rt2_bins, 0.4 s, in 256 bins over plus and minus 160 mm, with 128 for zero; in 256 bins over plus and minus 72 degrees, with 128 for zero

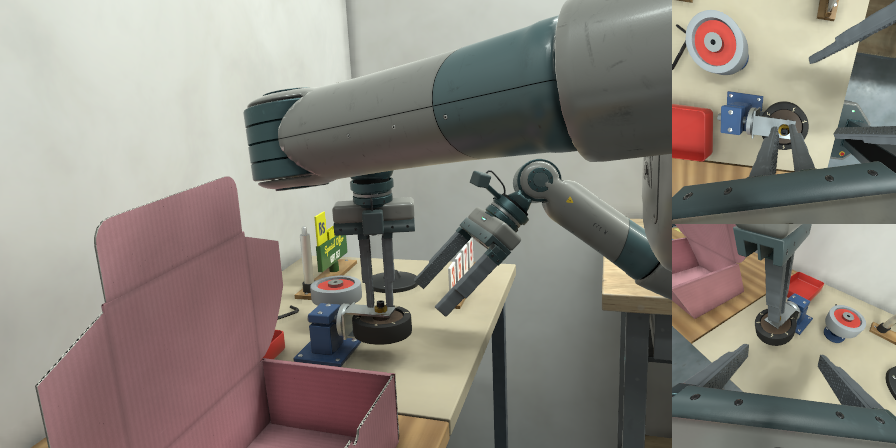R 442 -303 97, 63 36 -68, 50 -87 0, 128. L 515 -230 109, 0 0 -100, -96 -28 0, 20. Base. Camera 170 715 494, 39 -89 -24, -92 -38 -8

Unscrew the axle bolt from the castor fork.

0 128 128 128 128 128 128 0 129 128 128 128 128 158 255 128 128 128
